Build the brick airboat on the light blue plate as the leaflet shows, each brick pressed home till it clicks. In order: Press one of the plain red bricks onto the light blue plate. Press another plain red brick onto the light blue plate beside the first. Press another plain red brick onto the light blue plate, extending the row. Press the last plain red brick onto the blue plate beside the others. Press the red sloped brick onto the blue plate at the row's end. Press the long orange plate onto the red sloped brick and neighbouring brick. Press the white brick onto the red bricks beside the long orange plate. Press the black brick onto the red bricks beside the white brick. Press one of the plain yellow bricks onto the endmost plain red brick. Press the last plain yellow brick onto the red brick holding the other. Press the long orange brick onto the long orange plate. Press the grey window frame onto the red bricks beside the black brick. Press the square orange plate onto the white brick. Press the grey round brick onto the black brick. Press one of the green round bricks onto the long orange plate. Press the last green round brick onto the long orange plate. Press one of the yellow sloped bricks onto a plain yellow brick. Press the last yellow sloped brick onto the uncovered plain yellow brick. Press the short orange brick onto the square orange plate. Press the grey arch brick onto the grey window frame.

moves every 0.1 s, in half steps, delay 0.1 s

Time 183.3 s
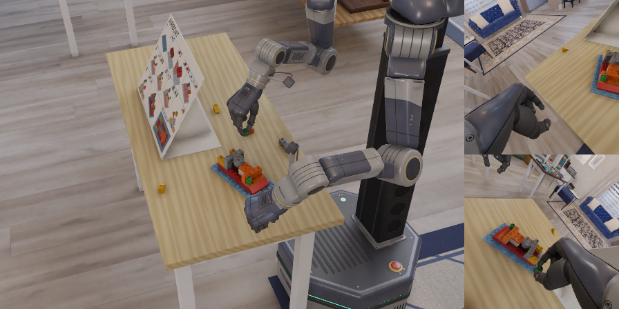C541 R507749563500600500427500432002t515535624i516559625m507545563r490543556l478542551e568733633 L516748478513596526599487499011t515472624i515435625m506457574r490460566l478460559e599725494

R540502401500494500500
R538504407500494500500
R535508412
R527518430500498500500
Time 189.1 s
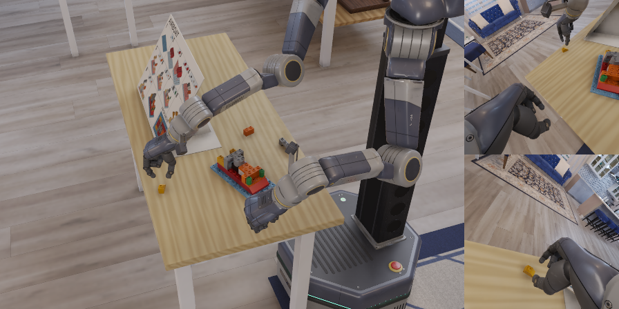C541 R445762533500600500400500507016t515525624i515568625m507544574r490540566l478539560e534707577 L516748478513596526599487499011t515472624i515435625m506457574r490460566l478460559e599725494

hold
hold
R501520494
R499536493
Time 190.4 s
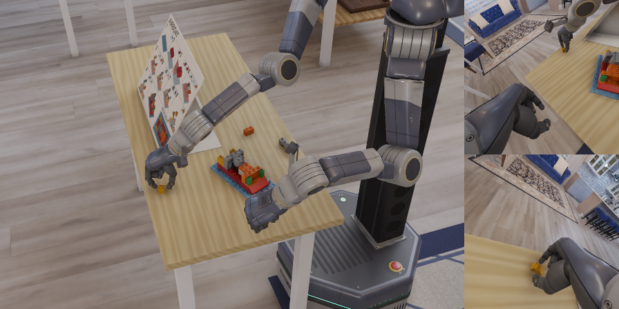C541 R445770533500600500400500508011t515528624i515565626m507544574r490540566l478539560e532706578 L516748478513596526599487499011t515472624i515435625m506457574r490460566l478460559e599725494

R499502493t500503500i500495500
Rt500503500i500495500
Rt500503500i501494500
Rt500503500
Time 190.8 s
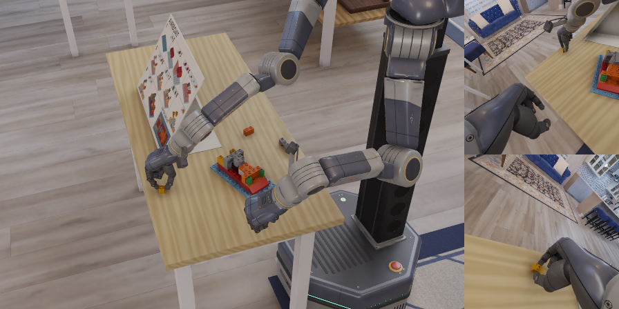C541 R445770532500600500400500508006t515531624i516560626m507544574r490540566l478539560e532706578 L516748478513596526599487499011t515472624i515435625m506457574r490460566l478460559e599725494

Ri500496499
Rt501509497i502490496m500500498r500500498l501500498
Rt502516494i503484493m500500497r500500497
Rt502518494i503483493m500500497l501500497
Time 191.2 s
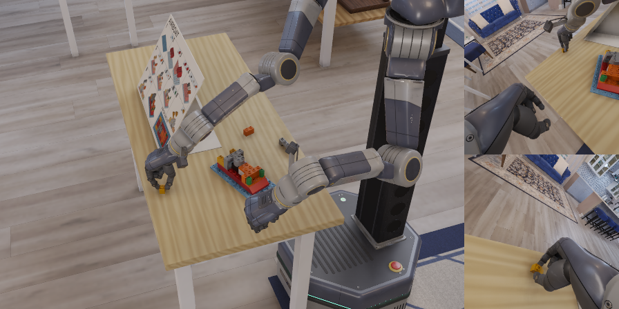C541 R445770532500600500400500508004t515532624i516557625m507544573r490540564l479539558e532706578 L516748478513596526599487499011t515472624i515435625m506457574r490460566l478460559e599725494

Rt502518494m500500497r500500497
Rm500500497r500500497l500500497
Rm500500497r500500497
Rm500500497r500500497l500500498
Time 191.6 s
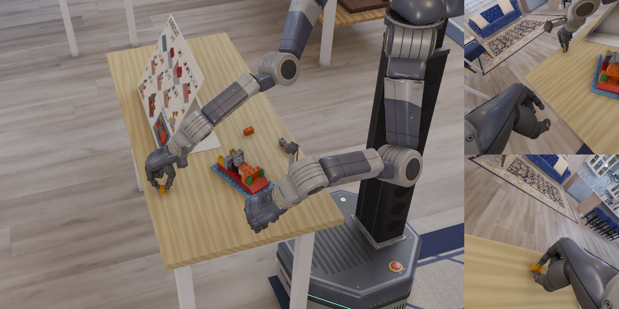C541 R445770532500600500400500508003t515532624i516557625m507544569r490540561l479539555e532706578 L516748478513596526599487499011t515472624i515435625m506457574r490460566l478460559e599725494

Rm500500497r500501497l500501498
R500490496
R501468498500498500500m500500497r500501498l500501498
R503442499500492500500e522514498
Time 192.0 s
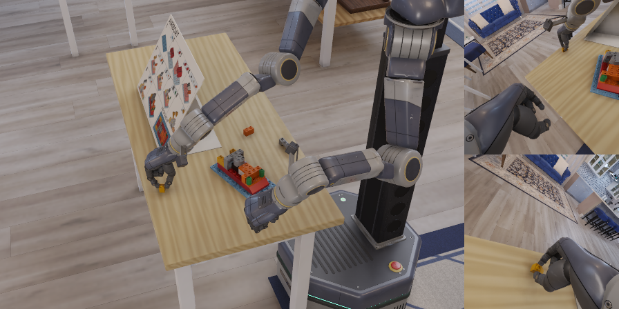C541 R445767533500600500400500507003t515532624i516557625m507544566r490541558l479540553e533707578 L516748478513596526599487499011t515472624i515435625m506457574r490460566l478460559e599725494

R505420498501484498500
R523422508501474498500m500501498r499501499l500501499
R555444524500464500500
R581470535502456501500
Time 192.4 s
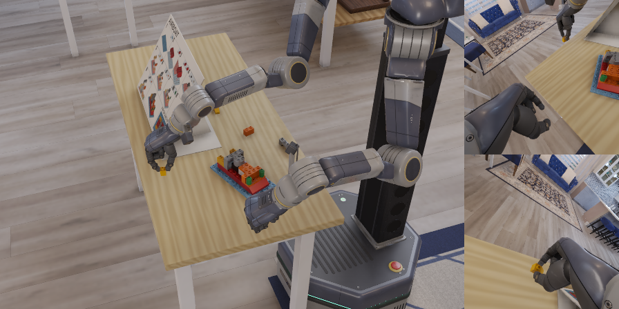C541 R450751535500600500401500489004t515532624i516557625m507545563r490542557l478541551e543712578 L516748478513596526599487499011t515472624i515435625m506457574r490460566l478460559e599725494

R593488542502452501500
R597500544500452500500
R600502543501454498500
R596502541501458498500
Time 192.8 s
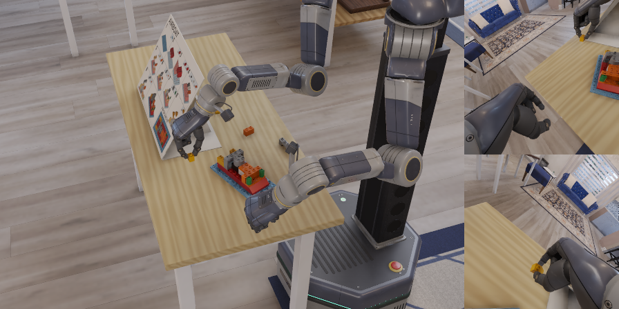C541 R471749545499600500411499455004t515532624i516557625m507545563r490542556l478542551e557726594 L516748478513596526599487499011t515472624i515435625m506457574r490460566l478460559e599725494

R591504538501464498500
R576510532501472498500
R556518522501480498500
R534518512501488498500
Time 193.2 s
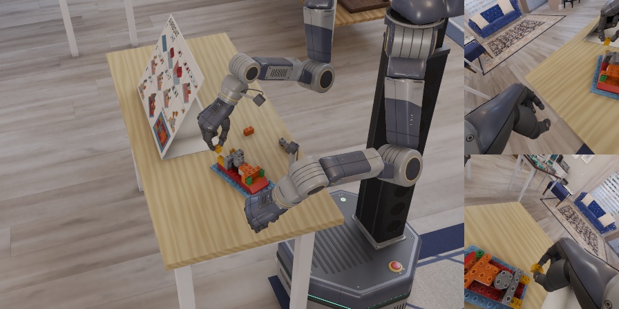C541 R486751553499600500422499437004t515532624i516557625m507545563r490542556l478542551e563732610 L516747478513596526599487499011t515472624i515435625m506457574r490460566l478460559e599725494

hold
hold
hold
hold
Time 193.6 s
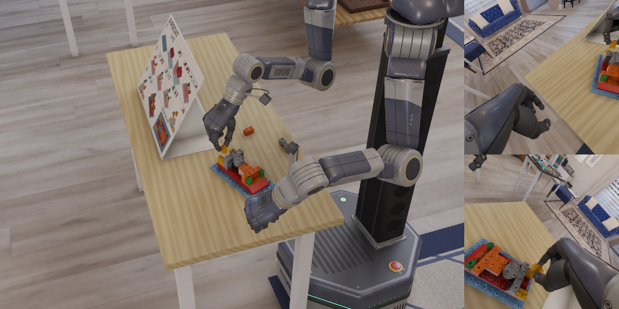C541 R488752553499600500424500435004t515532624i516557625m507545563r490542556l478542551e564732612 L516748478513596526599487499011t515472624i515435625m506457574r490460566l478460559e599725494

R502506496500506500500
R499510493500512500500
R501516494
R502522496
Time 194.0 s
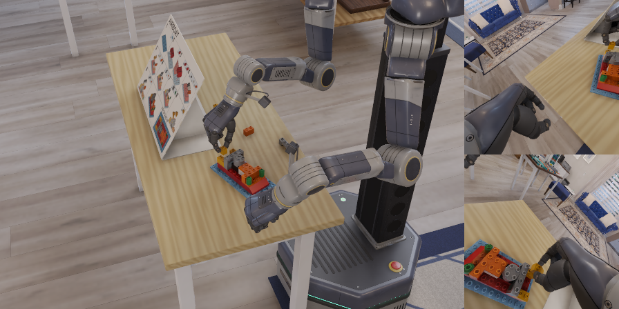C541 R488753553499600500421500439004t515532624i516557625m507545563r490542556l478542551e564732612 L516748478513596526599487499011t515472624i515435625m506457574r490460566l478460559e599725494

R503526499
R501524498
R504518497
R504512497
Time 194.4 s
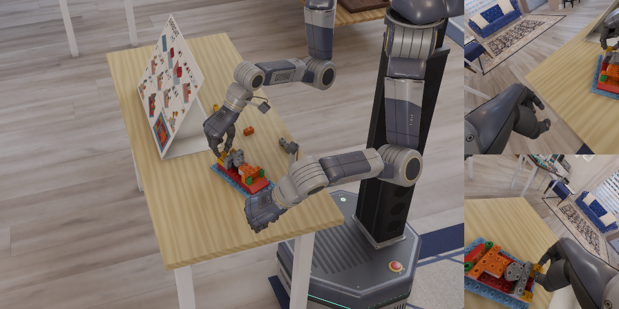C541 R488758553499600500421500439004t515532624i516557625m507545563r490542556l478542551e564732614 L516748478513596526599487499011t515472624i515435625m506457574r490460566l478460559e599725494

R505508496
R506506494
R505506496
R502508496
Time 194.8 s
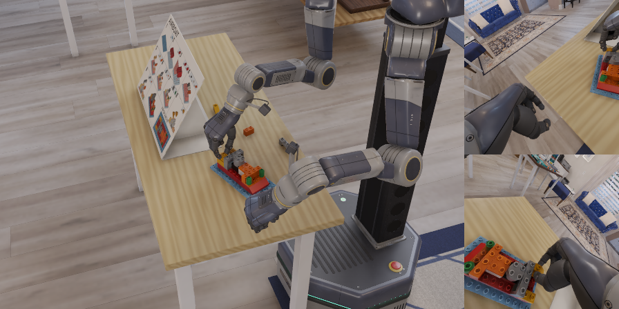C541 R488759553499600500421499439004t515532624i516557625m507545563r490542556l478542551e565732614 L516748478513596526599487499011t515472624i515435625m506457574r490460566l478460559e599725494

R501510498
R501512498
R503516499
R503516499
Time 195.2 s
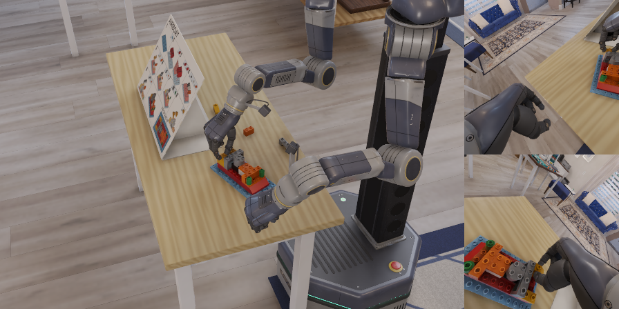C541 R488760553499600500421499439004t515532624i516557625m507545563r490542556l478542551e565732615 L516748478513596526599487499011t515472624i515435625m506457574r490460566l478460559e599725494

hold
hold
R502512496t502513496i502488496r500501499
R502508496t501505499i501496499r500501500
R503506499t500499500i500501500r500499500
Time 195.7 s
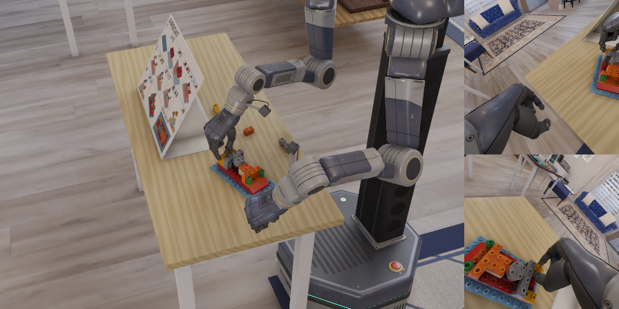C541 R488760553499600500420499439004t515532624i516557625m507545563r490542556l478542551e565732615 L516748478513596526599487499011t515472624i515435625m506457574r490460566l478460559e599725494

R503504499t500498500i500502500r500499500
R504502497t500497500i499503500
R503496499t500496500i499504500
R507474504t500494500i499508500m500498503r500499502l500498504
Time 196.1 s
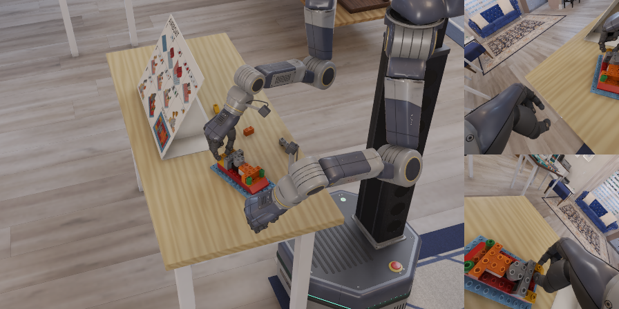C541 R488760553500600500421500439008t515529624i516560625m507545563r490542556l478542551e565733615 L516748478513596526599487499011t515472624i515435625m506457574r490460566l478460559e599725494

R510456515500502500500t500497500m500499504r500499506l500499503
R526462544500506500500i500505500m500499508r500499505l501498506
R541480575500508500500m499501505l501499504
R548494592501510498500m499500503r500500502l501499504
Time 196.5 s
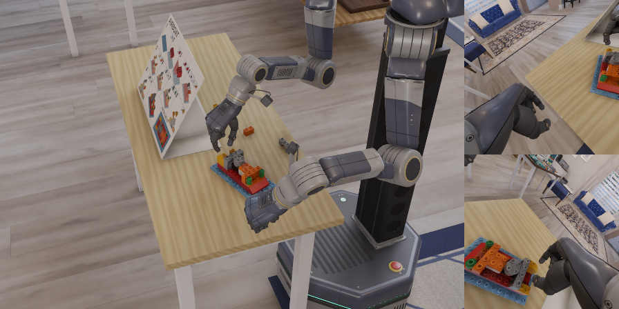C541 R492752560499600500419499442015t515525624i515568625m507543569r490540561l478539556e567733623 L516748478513596526599487499011t515472624i515435625m506457574r490460566l478460559e599725494

R544500599501512498500m500500502r500500502
R520502600501514498500m500500502r500500502e531482615
R495502600501516498500m500500502r500500502l500500501
R477502599503516499500m500500502r500500502
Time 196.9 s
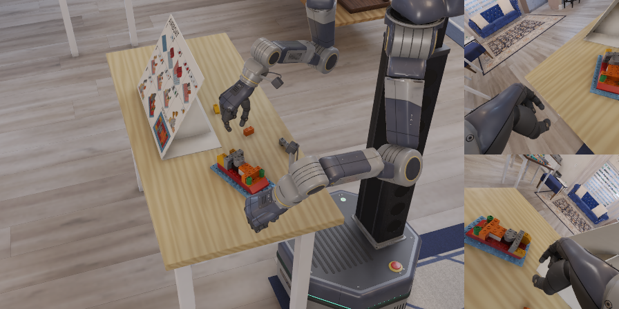C541 R497751582500600500414499450016t515525624i515569625m506544572r490540564l479539559e572731644 L516747478513596526599487499011t515472624i515435625m506457574r490460566l478460559e599725494

R468504601503516499500m500500502r500500502
R466504600500516500500m500500502
R466504600500516500500
R466502600501514498500e516500493
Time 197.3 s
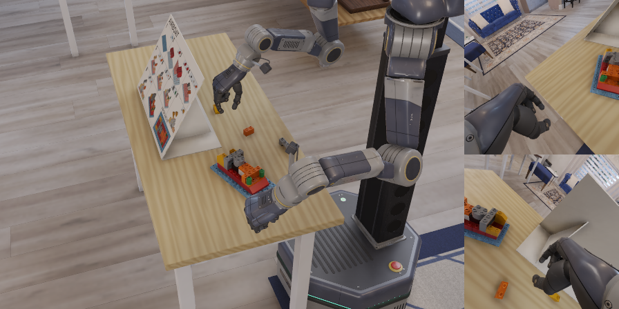C541 R490751605500600500408500461016t515525624i515569625m506543574r490540566l479539560e578729649 L516748478513596526599487499011t515472624i515435625m506457574r490460566l478460559e599725494

R469506595501512498500e503506481
R474526581503512499500
R481544565502510501500
R490552535502508501500
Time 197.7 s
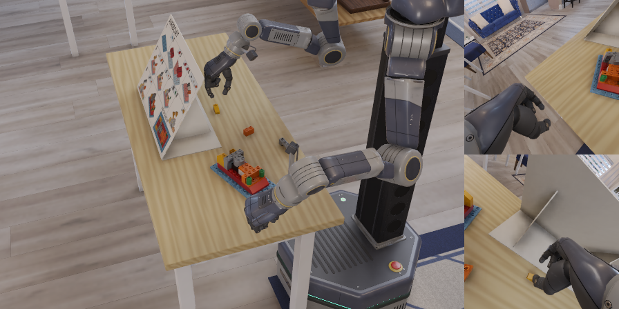C541 R482755625501600500405501469016t515525624i515569625m506543574r490540566l479539560e579729647 L516748478513596526599487499011t515472624i515435625m506457574r490460566l478460559e599725494

R501550510
R506532497
R506512494
R506504494500500500500
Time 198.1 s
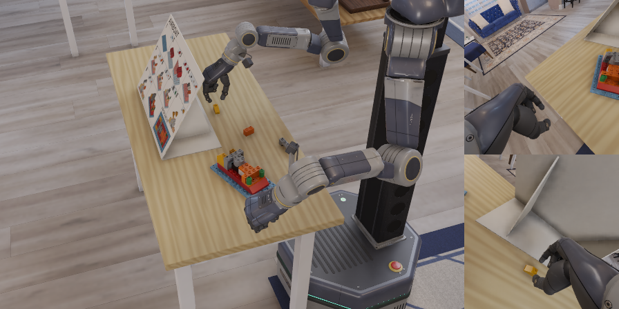C541 R481763628500600500404500472016t515525624i515569625m506543574r490540566l479539560e581728649 L516748478513596526599487499011t515472624i515435625m506457574r490460566l478460559e599725494

R505502496
hold
R505504496
R506518494500502500500
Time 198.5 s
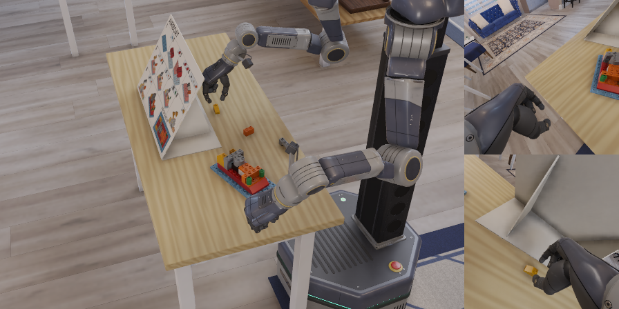C541 R481763628500600500404500472016t515525624i515569625m506543574r490540566l479539560e581728649 L516748478513596526599487499011t515472624i515435625m506457574r490460566l478460559e599725494

R504534493
R505538496
R505532496502502501500
R506520497
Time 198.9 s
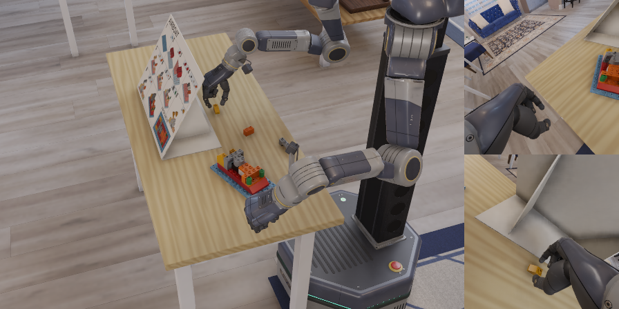C541 R481769628500600500404500473016t515525624i515569625m506543574r490540566l479539560e582727650 L516748478513596526599487499011t515472624i515435625m506457574r490460566l478460559e599725494

hold
hold
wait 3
R506500494
hold
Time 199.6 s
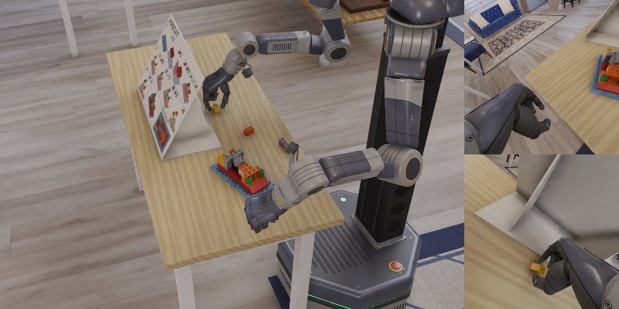C541 R481770628500600500404500474016t515525624i515569625m506543574r490540566l479539560e583727650 L516748478513596526599487499011t515472624i515435625m506457574r490460566l478460559e599725494

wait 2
R505502498t500504500i500496500
hold
R505502498i500495500
Rt500503500i500495500
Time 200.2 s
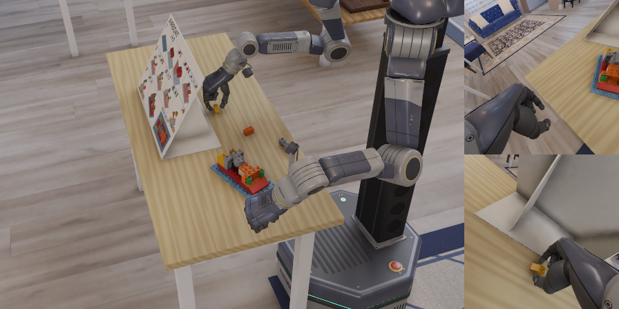C541 R481770628500600500404500474011t515529624i515566625m506543574r490540566l479539560e583727650 L516748478513596526599487499011t515472624i515435625m506457574r490460566l478460559e599725494

Ri500495500
Rt500503500i500495500
Rt500503500i500495500
Rt500503500
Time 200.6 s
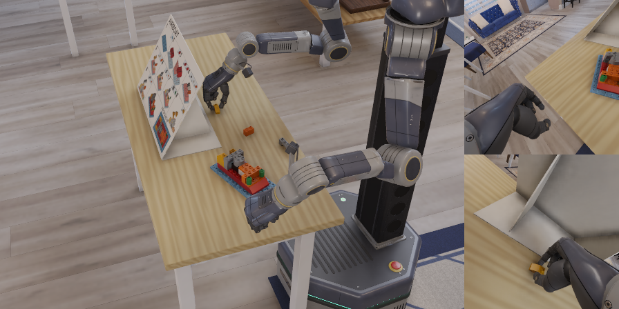C541 R481770628500600500404500474005t515531624i515560626m506543574r490540566l479539560e583727650 L516748478513596526599487499011t515472624i515435625m506457574r490460566l478460559e599725494

Ri501496499
R505498496t501507498i502492497m500500498r500500498l500501498
R507480495t501512496i502487495m500500497r500500497l501500497
R510462490501498498500m500500497r500500497l501501497
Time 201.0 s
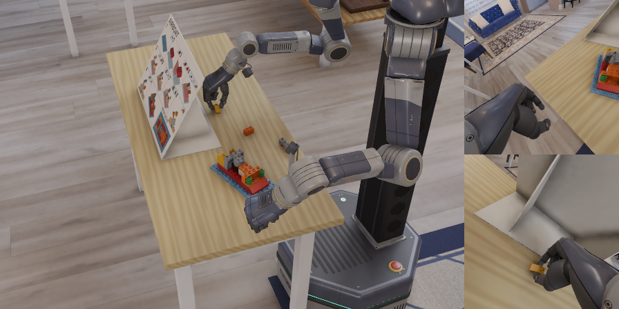C541 R481769628500600500404500474004t515532624i516558625m506543573r490540565l478539558e583727650 L516748478513596526599487499011t515472624i515435625m506457574r490460566l478460559e599725494

R525458463501486498500t502513496i502488496m500500497r500500497l501501497
R542466436500470500500m500500497r500500497e500490525
R553484420500458500500m500500497r500500497l500500498e504484539
R559496414500450500500m500500497r500500497l500500498
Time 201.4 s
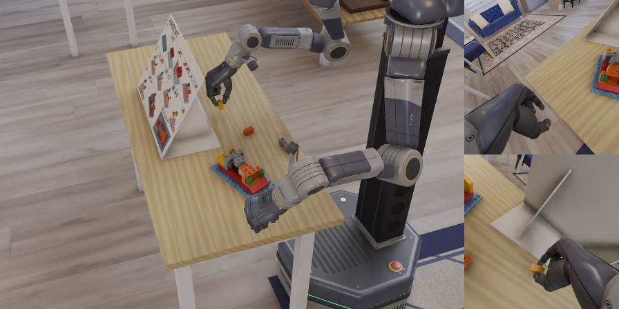C541 R487761619500600500409500459003t515533624i517558625m506544569r490540561l479540555e583725654 L516748478513596526599487499011t515472624i515435625m506457574r490460566l478460559e599725494

R557502413500446500500
R555504416501444498500m500500497r500501497l500501498
R552504421501444498500
R551502423500446500500m500500497l500501498
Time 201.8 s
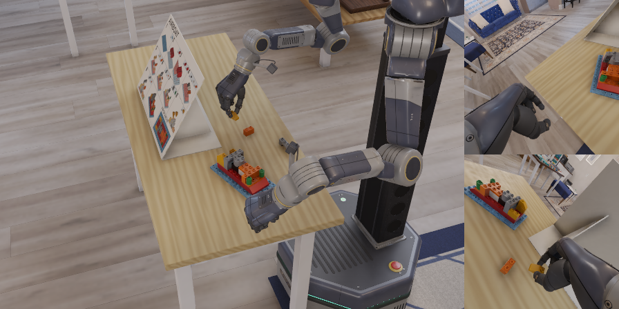C541 R498761601500600501432500426003t515533624i517558625m507544566r490541558l479541553e579725658 L516748478513596526599487499011t515472624i515435625m506457574r490460566l478460559e599725494

R551502423498446499500e472504505
R552502421498444499500m500501498r499501499e469508494
R553504420501444498500e469512481
R554506418501446498500
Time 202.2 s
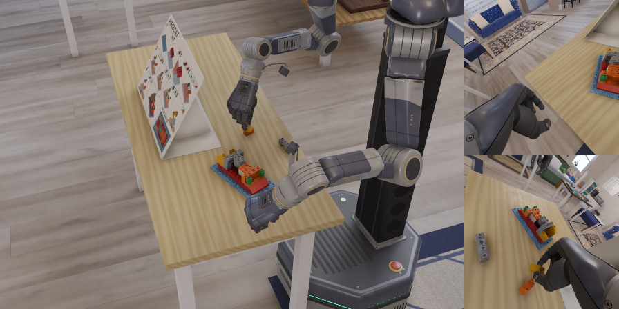C541 R509761585500600500468500405004t515533624i517558625m507544563r490541556l478542551e571727654 L516748478513596526599487499011t515472624i515435625m506457574r490460566l478460559e599725494

R551516423500452500500r500502499
R543530434500460500500
R527542460500472500500
R510544485500482500500
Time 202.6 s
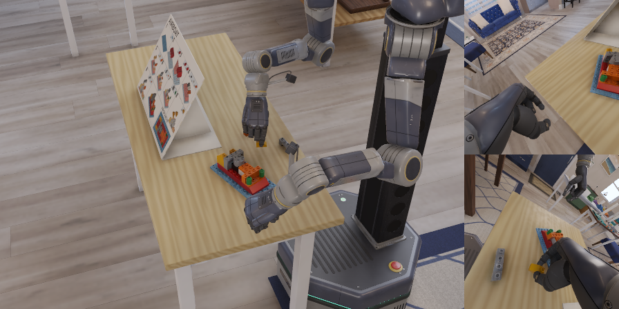C541 R518765569500600500502500400004t515533624i517558625m507545563r490543556l478542551e567731645 L516748478513596526599487499011t515472624i515435625m506457574r490460566l478460559e599725494

R504530497
hold
R503502499500500500500
hold
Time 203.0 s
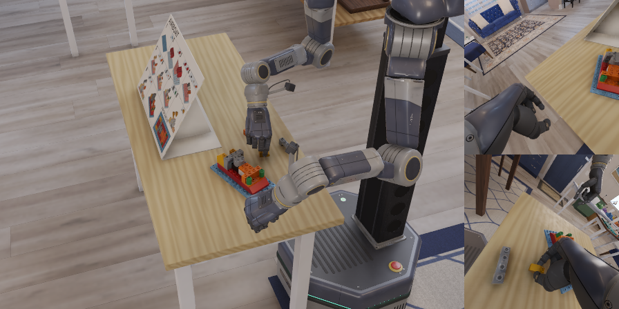C541 R519770569500600500507500400004t515533624i517558625m507545563r490543556l478542551e567731645 L516748478513596526599487499011t515472624i515435625m506457574r490460566l478460559e599725494

Rt502509498i501491497 L503502499t500503500i500497500
R501504498t500503499i500497499 L503492515500502500500
Rt500499500i500501500 L502482538498508499500
Rt500498500i500502500 L502490567497518501500
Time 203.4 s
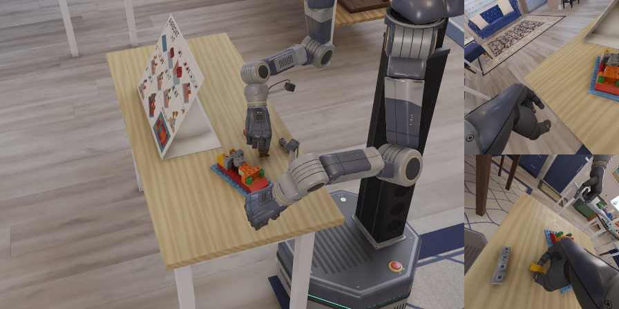C541 R519770569500600500507500400005t515531624i516559626m507545563r490543556l478542551e567731645 L516745482514596525599487496015t515475624i515432625m506457574r490460566l478460559e599725495

R503498499t500497500i500503500 L504502589496530503500
R502480501t500496500i500504500 L506510601495538504500e498514529
R497460510501504498500t500496500i499506500m500498503r500498504l500500503 L504510605494544506500e496510523
R486452533498514495500t500499500m500499507l500499503 L506510606493548508500e491508520
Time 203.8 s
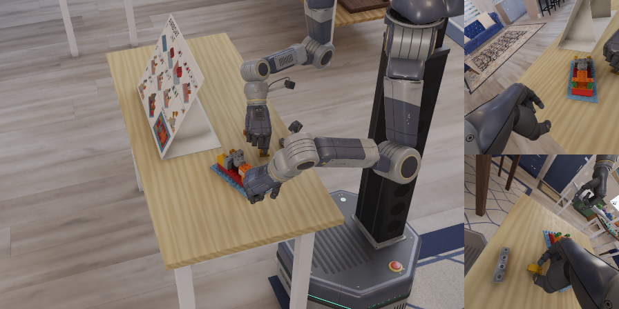C541 R518765570500600500506500400012t515527624i516564626m507544564r490543557l478542552e567731644 L516746503516597517595489471015t515475624i515432625m506457574r490460566l478460559e600728501

R476456560494524490500m500499509r500498507l501498506 L507512604493552508500
R468464578491534484500r500500504l500499503e526484548 L507512604495554509500
R466470582489542483500m500500504r500500504l500500503 L507510604497556510500
R467474580487546482500l500500502 L507510600497556510500
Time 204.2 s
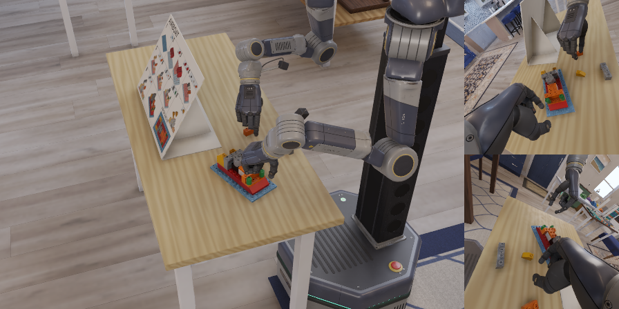C541 R512756586510599492481494402012t515527624i516567626m507543573r490541563l478540557e572728652 L517748527514599506576493436015t515475624i515432625m506457574r490460566l478460559e599729505

R470476579486546483500r500500502 L508512598497554510500
R471476582485546485500m500501501r500500502 L507512600499554511500
R471476582484544487500l501500501 L509512601501552510500
R474478577485538490500r500499501e521498495 L509512601501550510500
